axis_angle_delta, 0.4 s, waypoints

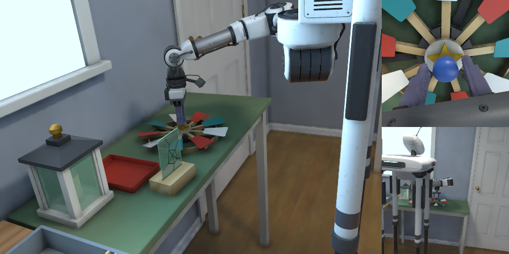R 699 -150 72, 0 2 -100, -41 91 2, 46. Base. Camera 62 858 565, 47 -79 -40, -88 -47 -11

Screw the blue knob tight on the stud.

position: -0.1 0.0 -0.1; rotation: -0.19 0.03 -0.98 0.3; gripper: 0.6
base: 0.0 0.0 0.0
